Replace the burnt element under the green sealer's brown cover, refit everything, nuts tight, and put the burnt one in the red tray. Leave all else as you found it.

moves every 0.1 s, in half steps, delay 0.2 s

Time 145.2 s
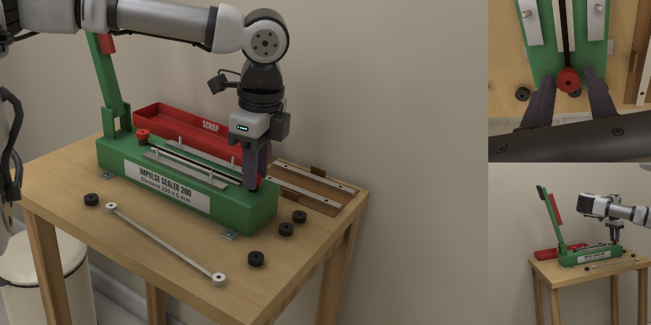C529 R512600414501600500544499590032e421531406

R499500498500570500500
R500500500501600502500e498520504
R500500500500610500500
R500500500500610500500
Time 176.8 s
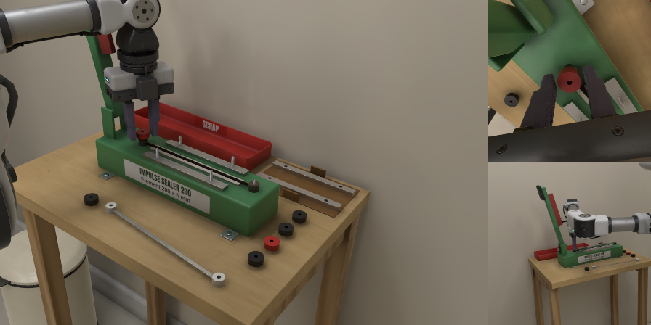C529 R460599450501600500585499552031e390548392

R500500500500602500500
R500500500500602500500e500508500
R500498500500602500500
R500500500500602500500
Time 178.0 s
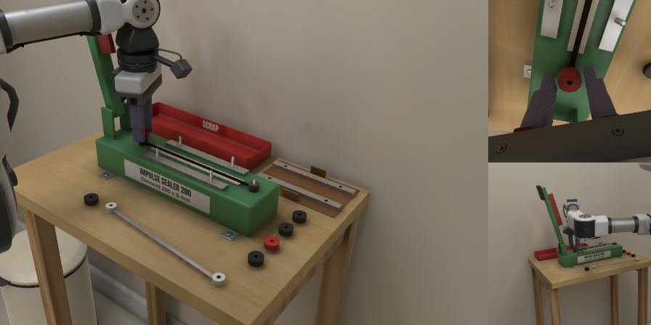C529 R460599450501600500476501403031e390549392

R500500500499600498500
R500500500500602500500
R500500500502602499500
R502500499500602500500
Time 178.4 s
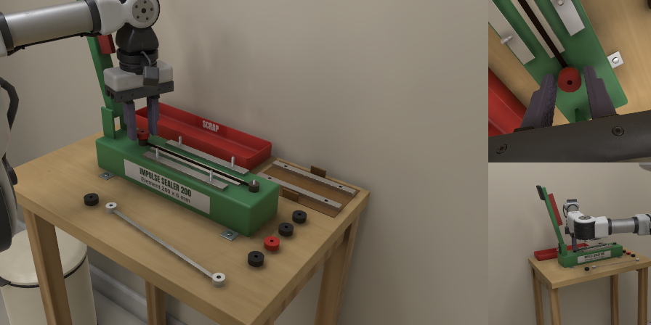C529 R460599450501600500421501438031e390550392

R500500500500602500500
R500500500500602500500
R500500500500600500500
R500500500500600500500e501506502
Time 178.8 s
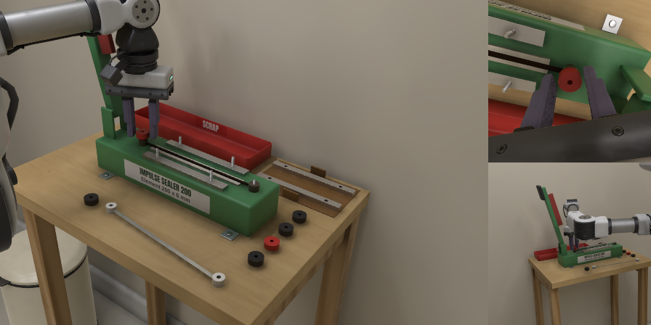C529 R460599450501600501402501520031e390550392

R500500500500578500500
R500500500500538500500
R500500500500510500500
hold
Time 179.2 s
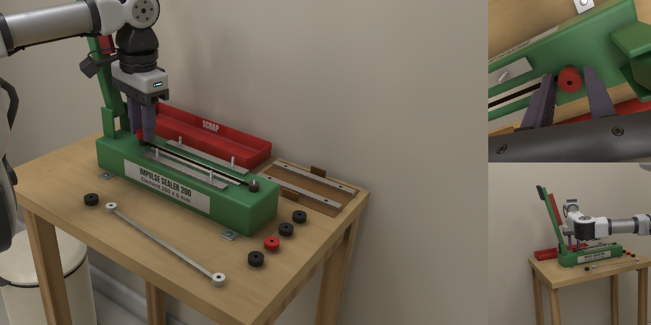C529 R460599450501600500433500574031e390550392

R500500500500500500469
hold
hold
hold
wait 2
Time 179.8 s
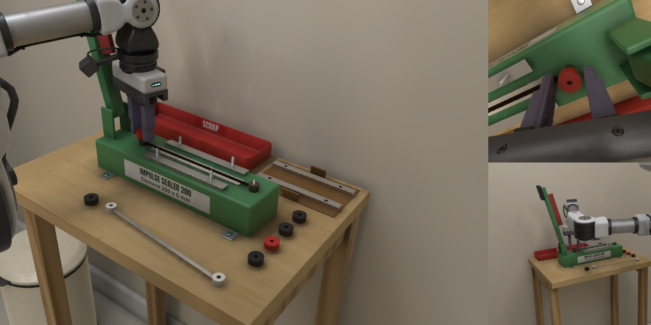C529 R460599450501600500434500575031e390550392

R500500500500476500500
R500500500500436500500e498506501
R500500500500408500500
R500500500500400500500
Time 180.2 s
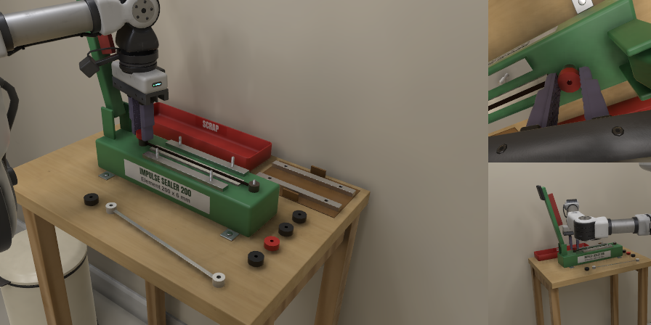C529 R460599450501600500429501570023e390550392

R500500500500398500500
R500500500500398500500
R500500500500398500500e501504502
R500500500500398500500
